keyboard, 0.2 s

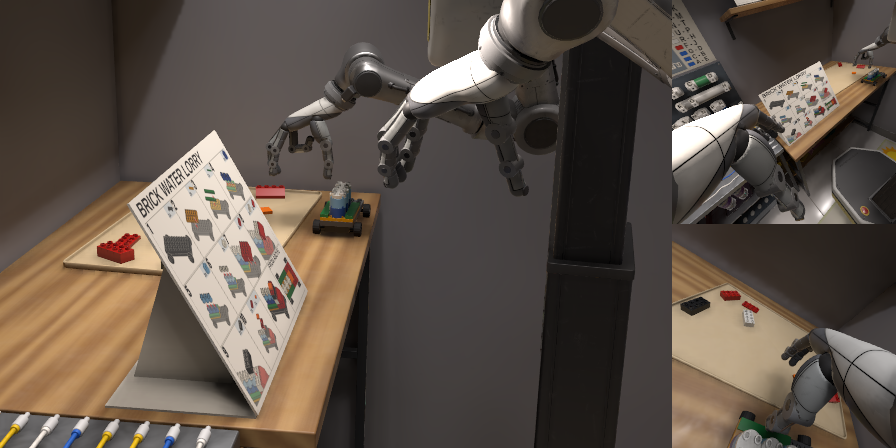R -58 456 1806, -3 100 -7, -97 -1 25, 86, tips 10 1 134, 25 104 136, 7 102 135, -11 43 71. L 127 233 929, 15 94 30, 90 0 -44, 104, tips 9 10 133, 25 -112 135, 6 -113 135, -11 -113 131. Base. Camera 578, 1 30 95, 100 -2 0

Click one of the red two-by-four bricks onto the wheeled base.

R> a47 f8 s28 k2 e4 j1 x4 thumb -1 -6 -1 index 0 -2 -1 middle 0 4 0 ring -1 0 2
